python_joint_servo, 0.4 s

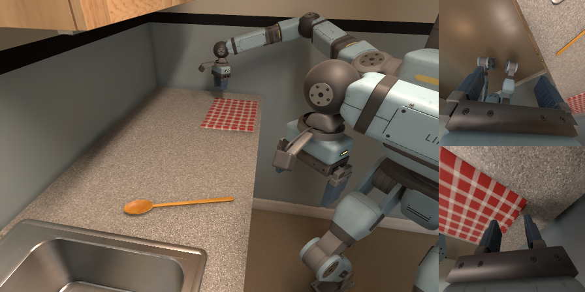R joints 62 117 -85 82 106 -72 -34, 198 -912 996, 1 0 -100, -5 -100 0, 44. L joints 100 3 -86 77 99 -97 76, 582 -94 1152, 0 0 -100, 0 -100 0, 94. Torso joints 286. Camera 915 103 1456, -48 -68 -56, -82 57 2
right.servo_j([1.085, 2.038, -1.476, 1.433, 1.846, -1.263, -0.589])
right.gripper.move(0.044)
left.servo_j([1.741, 0.049, -1.493, 1.352, 1.720, -1.690, 1.318])
left.gripper.move(0.094)
torso.move(0.286)

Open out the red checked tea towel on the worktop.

right.servo_j([1.177, 2.004, -1.510, 1.388, 1.794, -1.306, -0.640])
left.servo_j([1.742, 0.050, -1.493, 1.353, 1.720, -1.691, 1.319])
torso.move(0.285)
